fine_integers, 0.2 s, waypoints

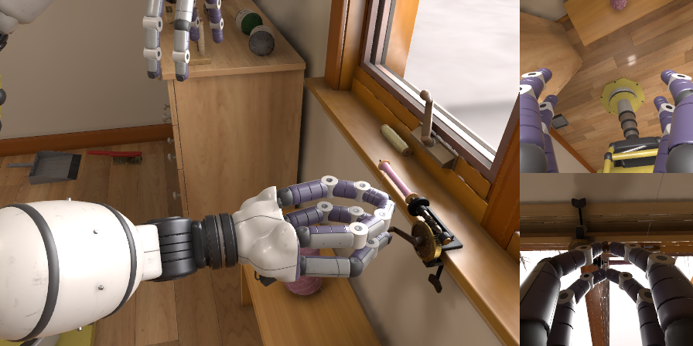R 1018 -304 18, 98 22 0, -22 98 0, 8, tips 29 -17 234, 29 16 235, -29 9 233, -29 -10 233. L 670 78 167, 0 0 -100, -22 -98 0, 202, tips 29 117 235, 29 -117 235, -29 -117 235, -29 117 235. Camera 826 -844 480, 0 82 -57, 100 0 1
101773,-30438,1801,-1746,15651,1759,790,2948,-1719,23429,2948,1632,23451,-2948,884,23337,-2948,-1032,23319,67042,7821,16659,31224,-3422,-4,20170,2948,11679,23457,2948,-11668,23459,-2948,-11666,23460,-2948,11677,23455

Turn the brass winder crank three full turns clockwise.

101772,-29935,3301,-1746,15728,1722,0,2948,509,22436,2948,-1623,21864,-2948,-1944,21853,-2948,1807,21841,67039,7821,16659,31224,-3423,-4,20170,2948,11679,23457,2948,-11668,23459,-2948,-11666,23460,-2948,11677,23455
